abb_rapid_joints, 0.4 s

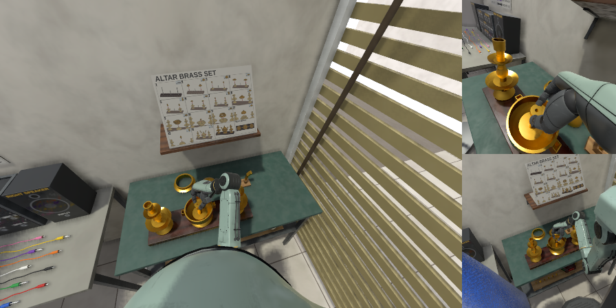R joints 13 6 111 41 -99 -26, 516 61 182, -21 31 -93, 84 55 0, 13, tips 19 34 149, 21 77 150, 8 54 76, -14 51 67. Torso joints 755. Base. Head -12 46. Camera 108 -17 936, 67 -15 -72, -21 -98 0
MoveAbsJ [13.4,5.8,110.6,40.6,-99.0,-26.0], vmax, fine, tool0;
g_MoveTo 12.6;
Set_thumb [19.3,33.7,148.7];
Set_index [20.5,76.7,150.2];
Set_middle [8.1,54.0,75.7];
Set_ring [-13.7,51.4,67.4];
Set_torso [755.5];
Set_base [0.0,0.0,0.0];
Set_head [-12.3,46.4];

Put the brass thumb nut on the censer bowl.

MoveAbsJ [13.5,5.5,109.5,40.5,-98.0,-27.0], vmax, fine, tool0;
g_MoveTo 0.0;
Set_thumb [20.5,47.7,144.7];
Set_index [22.6,62.1,146.1];
Set_middle [8.1,54.1,75.7];
Set_ring [-13.7,51.0,67.6];
